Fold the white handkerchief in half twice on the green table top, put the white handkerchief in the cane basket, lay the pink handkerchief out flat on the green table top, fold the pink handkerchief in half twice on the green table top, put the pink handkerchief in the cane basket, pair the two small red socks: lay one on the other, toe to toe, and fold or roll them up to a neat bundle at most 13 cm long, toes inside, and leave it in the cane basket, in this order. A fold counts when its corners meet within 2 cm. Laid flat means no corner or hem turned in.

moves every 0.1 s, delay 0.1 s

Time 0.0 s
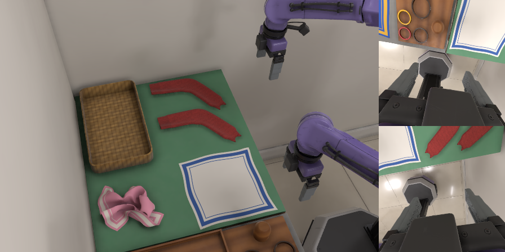C551 R565730495500600500474500597094e636652456 L575743399500600500474500597094e634679339

hold
R500503500 L500503500
R500510500e500509500 L500510500e500509500
R500519500e500518500 L500519500e500519500
R500527500e500526500 L500527500e500526500
R500529500e500528500 L500528500e500529500
R500525500e501527500 L500525500e501527500
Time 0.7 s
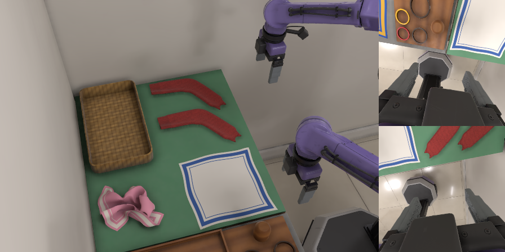C551 R565735495500600500474500597094e636656456 L575748399500600500474500597094e633683339

R501516500e501520500 L500516500e501519500
hold
hold
R500501500
hold
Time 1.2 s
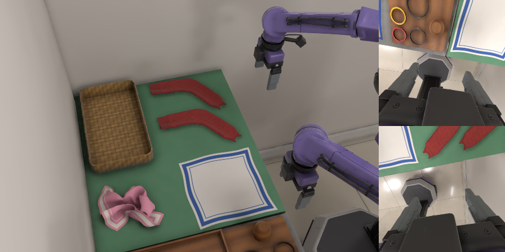C551 R565741495500600500474500597094e636664456 L575755399500600500474500597094e634690339

hold
hold
hold
L499502499499500501500
L496505499498501503500
L492509498496503507500
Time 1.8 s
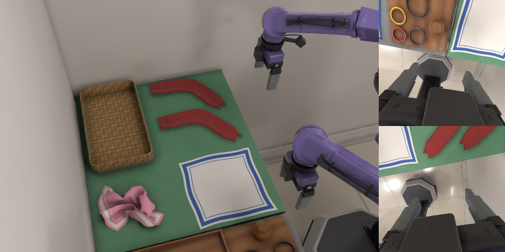C551 R565741495500600500474500597094e636664456 L575755399500600500474500597094e633690339

L487512499493505511500e497503503
L483515500491507515500e496504504
L478516503490509518500e494507505
L474517506490512522500e494507506
L472516513490515526500e493508507
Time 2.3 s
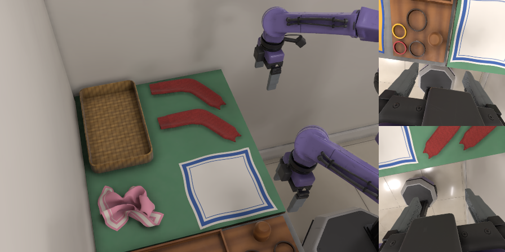C551 R565741495500600500474500597094e636664456 L570760398485598491480506598094e632691341

L471514521491519529500e493509508
L472511533492523532500e492510509
L476507546495529533500e492510510
L481500561498534536500e493509510
L487489572503540537500e496504508
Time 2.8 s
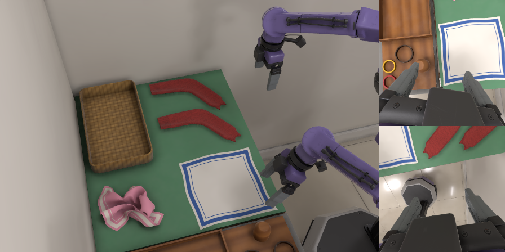C551 R565741495500600500474500597094e636664456 L558765407447584489502514599094e629695344

L493479572508542535500e502495504
L498470562511542529500e508485498
L504468546511540521500e514477494
L511471531508538513500e519473491
L519479518504537506500e522471490
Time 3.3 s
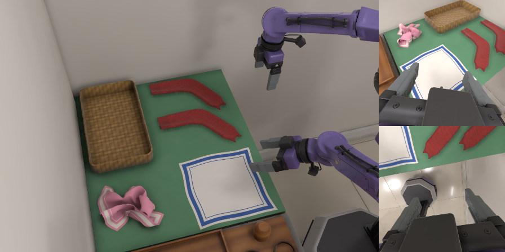C551 R565741495500600500474500597094e636664456 L554757432421552532546517587094e630693346

L528489506500535499500e524471489
L536499494494534493500e526471490
L541509480489530488500e527472490
L544517467483527484500e528474491
L544521454479522482500e528475492
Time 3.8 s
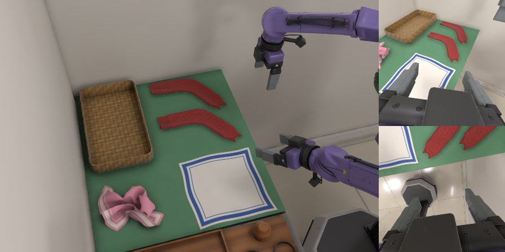C551 R565741495500600500474500597094e636664456 L565753435444552565581517557094e639681342

L543524441475517480500e528477494
L541523431472512480500e528478495
L539520424470508480500e527480496
L536516420469504481500e526483496
L532511419470501483500e524485497
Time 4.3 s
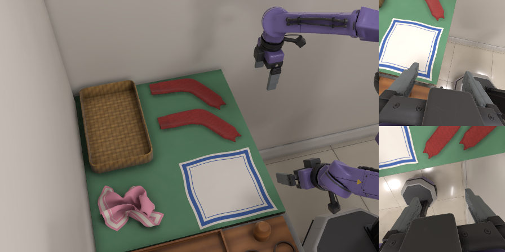C551 R565741495500600500474500597094e636664456 L582762414476581553595508531094e650673339

L528506421471499485500e522487498
L524501426473498487500e520489499
L521498433475497489500e517491499
L518495442478496491500e514493500
L514494452482496493500e512494500
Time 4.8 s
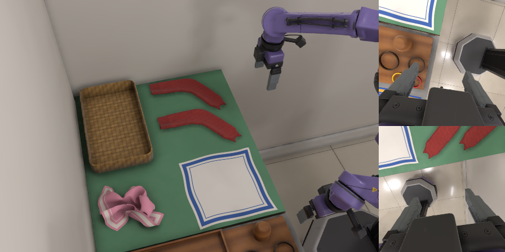C551 R565741495500600500474500597094e636664456 L593764384494598520595500530094e659668337

L511494463486497495500e509495500
L507496475490498497500e506497501
hold
L502499494
hold
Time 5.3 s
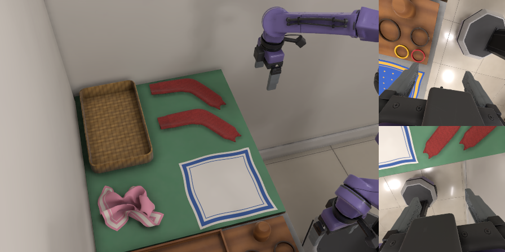C551 R565741495500600500474500597094e636664456 L597763370500600501594500533094e663666337

hold
hold
R500500499
R501504497500498499500
R502511492501494496500e497500503
R503520484501489493500e494500506
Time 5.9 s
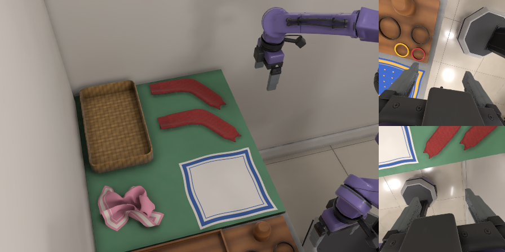C551 R565742494500600500473500596094e636664456 L597762369500600500594500534094e663666337

R505530475501483489500e491500510
R507537466501477487500e488501512
R509542457502470486500e486501515
R511544448501464486500e485502517
R513543440500459487500e484502519
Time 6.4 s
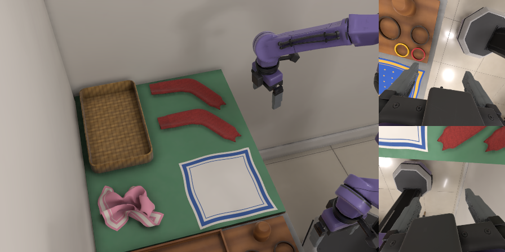C551 R568755483516599505448504585094e632664459 L597762369500600500594500534094e663666337

R514539432498455490500e484503521
R515532426496452493500e484503522
R515523421493451497500e486504523
R515513418491451500500e486504523
R514504418489453504500e488504522
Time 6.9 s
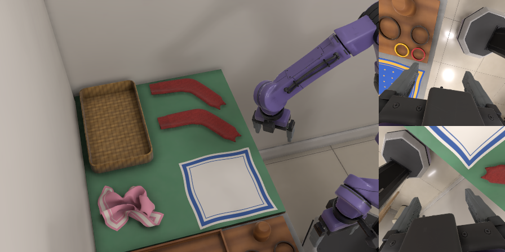C551 R573769455521597514409515538094e626665467 L597763369500600500594500534094e663666337

R514495420488456506500e489504522
R513488426487461508500e491504520
R512484434487467509500e492504519
R510482445488473509500e494503516
R509484458490480507500e496502513
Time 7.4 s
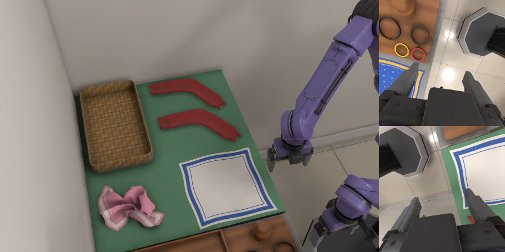C551 R578766425506600507402507481094e622667474 L597762369500600500594500534094e663666337

R506488472493487505500e497502509
R503493485
hold
hold
hold
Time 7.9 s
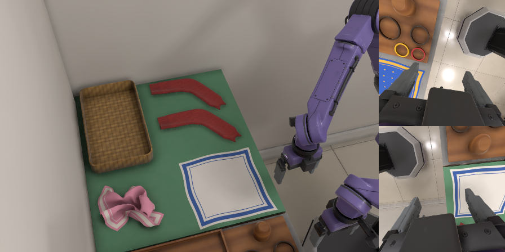C551 R580762416500600500406500466094e621667478 L597762369500600500594500534094e663666337

hold
B500500498
B500500492
B500500482
B500500471
R500500502 B500500461
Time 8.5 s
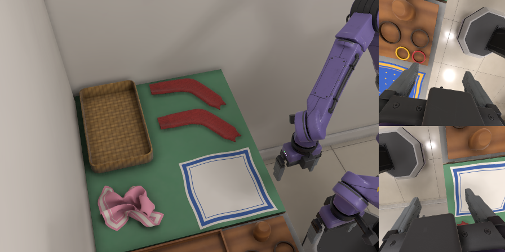C551 R580762420500600500405500469094e622668479 L595762372500600500595500531094e661666338

L499500502 B500500452
B500500443
B500500436
B500500430
B500500425
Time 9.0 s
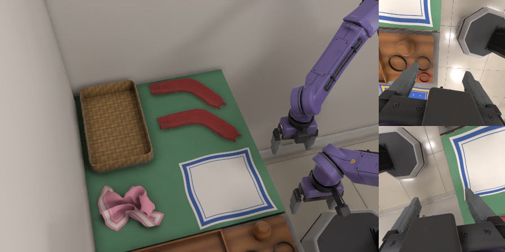C551 R581763439500600500401500486094e634667492 L588763390500600500599500514094e646666345

R501499501 B500500420
B500500418
B500500416
B500500416
R500500500 B500500417
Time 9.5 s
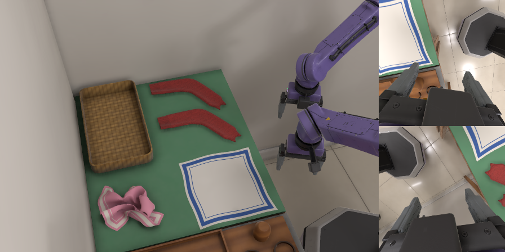C551 R592762474500600500402500518094e656667506 L583763425500600500598500482094e625666362

B500500421
B500500425
B500500429
B500500435
B500500443
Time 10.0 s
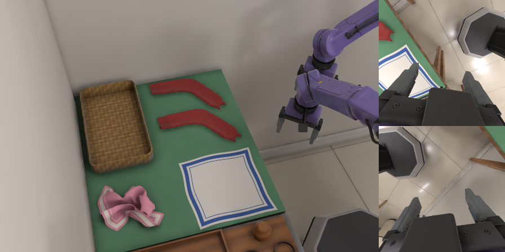C551 R610762500500600500410500544094e681667513 L588763455500600500590500455094e611666384

B500500452
B500500461
R499500499 B500500470
L500500499 B500500480
R499500499 B500500491
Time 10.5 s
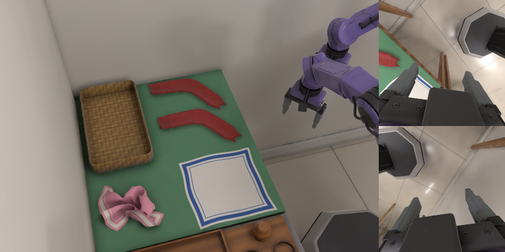C551 R623762512500600500418500557094e696667514 L594762471500600500582500443094e606666398

L499500498 B507500498
B521500501
B537500501
R496503503 B548500501
B554500501
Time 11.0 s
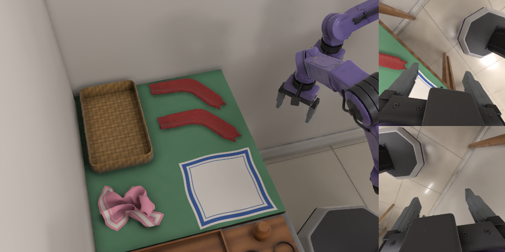C551 R616762518499600501419499558094e691667519 L587762477500600501581501442094e599666404

B552500501
B544500501
B530500500
L503498498 B514500501
B504500505
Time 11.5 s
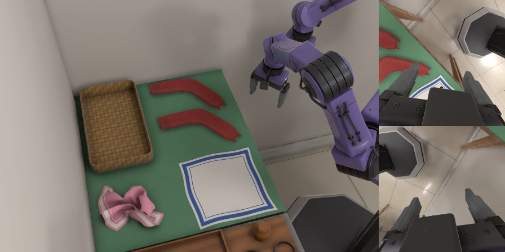C551 R598763533500600500418500558094e673667534 L569763492500600500581500442094e581666419

B503500514
B505500526
R497501501 B508500537
B511501547
R498500499 L499500499 B514501556
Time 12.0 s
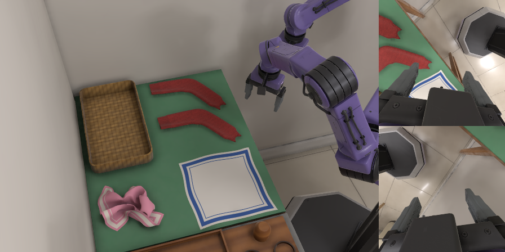C551 R589762528500600500414500551094e664667536 L564762485500600500586500449094e581666415

L500499498500499500500 B515501564
B516501570
B518501575
B519501579
R499500499500499500500 B519502582
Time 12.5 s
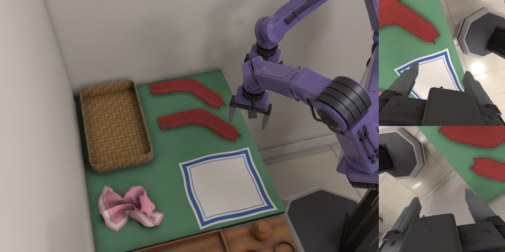C551 R563762510500600500404500528094e636668537 L550762462500600500596500473094e583666400

B519502583
L500500499 B520502581
L500500499 B519502578
B518501576
B517501570
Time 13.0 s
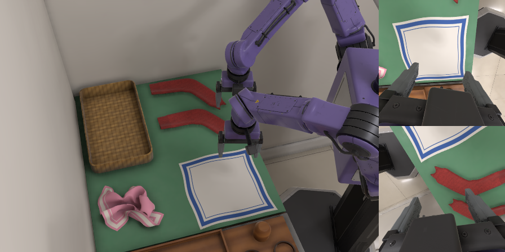C551 R539762482500600500400500498094e601668528 L540762432500600500600500502094e591666382

B516501565
R501500501 B513501558
B511501549
L501499501 B509501538
B507501528
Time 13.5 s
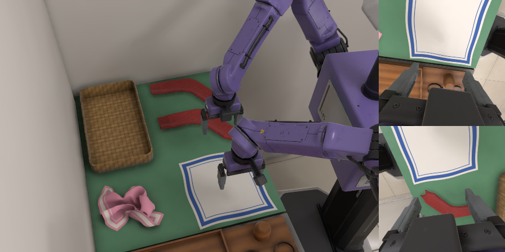C551 R529763458500600500403500477094e577668515 L540762409500600500597500523094e601666370

R500499501500501500500 L500500502 B504500517
R500499502 L500500502
L500500502500501500500
hold
hold
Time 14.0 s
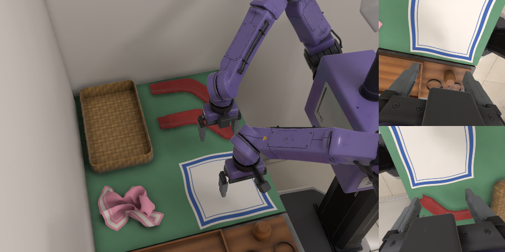C551 R527762453500600500404500473094e572667511 L540762405500600500596500527094e603666368

hold
R502502500500500500488 L502502500500500500488
R514514504 L515514502500499500500
R527527509500501500486 L529527505500497500486
R537538513500502500500 L540538507500496500500
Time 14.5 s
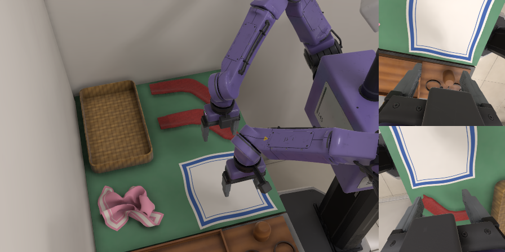C551 R529764454500600500404500473070e572667512 L542765405500600500596500527070e603666368

R542543515500502500488 L545543508500495501488
R544544515500502501500 L546544508500495501500
R544545515500502500488 L546544508500496501488
R542544515500502500500 L545544507500496500500
R539544514500502500500 L542543507500496500500
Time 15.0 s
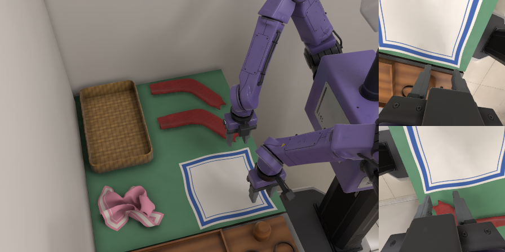C551 R545782459499600500403499476045e575666509 L560782409499600500594501533045e605664374

R530541511 L533542505
R520538507 L522539503
R511532504 L512532502
R505526501 L505525501
R502516500 L502515500
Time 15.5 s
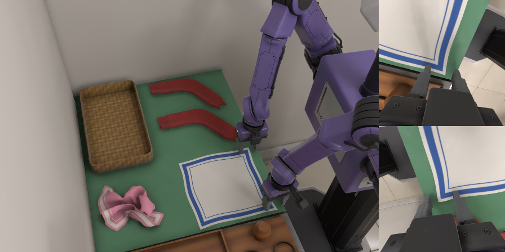C551 R555797463499600500403499478045e574667498 L570797410499600500593501536045e598665387

R501508500 L501508500
hold
hold
hold
hold
hold
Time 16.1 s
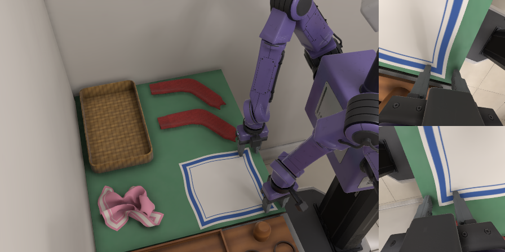C551 R555800463499600500403499478045e572669495 L570800410499600500593501536045e596667390

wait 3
L500502500
hold
R498501500 L498502499
R495501499500500499488 L495501498500500499488
R493501499 L493501497
R492502498500501499486 L492501497500500499479
R491502498500501500500 L492502497
R492502498500501500490 L492502497500500500490
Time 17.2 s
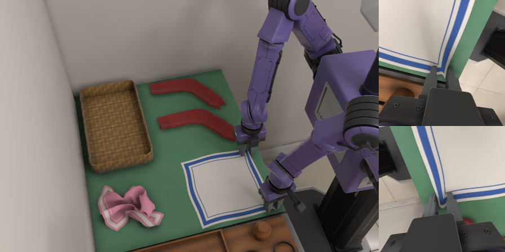C551 R553800462499600500402499478022e571669496 L569800410499600500593501536022e595668388

R491501498 L492502497
R492502499500500500494 L492502497500501500494
R493502499500500500494 L494502497500501500494
hold
R498501500
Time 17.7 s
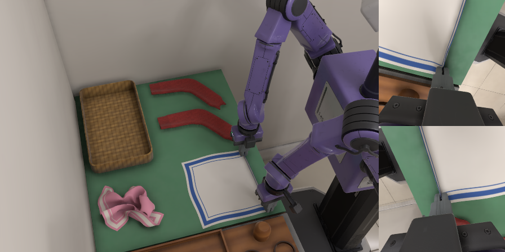C551 R551800462499600500402499479002e570670496 L566800409499600500594501535002e594668387

L499501499
R499502500 L499501499500499499500
R499502500500499500500
hold
hold
hold
